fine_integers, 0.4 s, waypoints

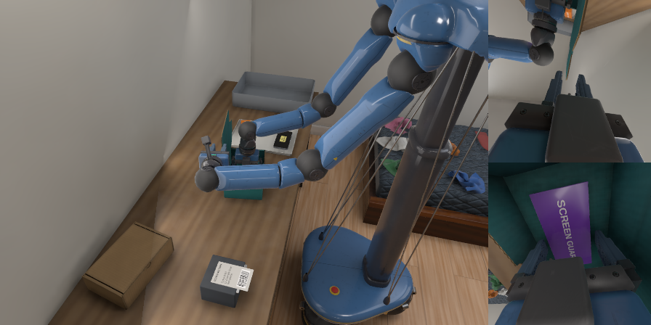R 543 2 30, 2 0 -100, 100 9 2, 94. L 616 156 270, 8 -98 -21, 100 9 -4, 29. Base. Camera 354 1120 1004, 14 -77 -63, -98 -18 1
54279,166,3028,21128,23097,190,9374,61620,15616,26951,12730,14318,-10732,2934,0,0,0

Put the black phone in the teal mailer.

53148,-3808,11017,20692,22429,1478,9074,61549,15578,27009,12734,14315,-10724,2934,16,21,1
